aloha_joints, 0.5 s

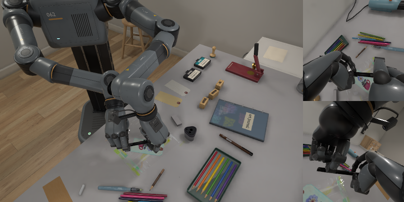R joints 77 -1 -78 57 19 -70 101, 672 216 97, 32 14 -94, 94 -17 29, 0, tips 14 37 106, 25 54 109, 6 45 63, -14 43 57. L joints 63 55 -57 80 66 -92 78, 657 289 93, -33 -22 -92, -65 -65 39, 0, tips 13 -45 105, 24 -54 113, 6 -44 69, -13 -41 61. Torso joints 538. Camera 1054 288 696, -70 4 -72, 10 99 -5
[1.103, 0.968, -1.000, 1.403, 1.159, -1.607, 1.356, 0.00, 0.013, -0.045, 0.105, 0.024, -0.054, 0.113, 0.006, -0.044, 0.069, -0.013, -0.041, 0.061, 1.344, -0.023, -1.355, 0.996, 0.337, -1.218, 1.763, 0.00, 0.014, 0.037, 0.106, 0.025, 0.054, 0.109, 0.006, 0.045, 0.063, -0.014, 0.043, 0.057, 0.538]

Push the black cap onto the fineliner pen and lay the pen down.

[1.098, 0.975, -0.995, 1.403, 1.159, -1.604, 1.340, 0.00, 0.020, -0.055, 0.100, 0.023, -0.035, 0.098, 0.006, -0.044, 0.068, -0.013, -0.041, 0.060, 1.343, -0.025, -1.354, 0.992, 0.335, -1.218, 1.762, 0.00, 0.023, 0.056, 0.095, 0.024, 0.033, 0.091, 0.006, 0.044, 0.063, -0.014, 0.043, 0.057, 0.538]
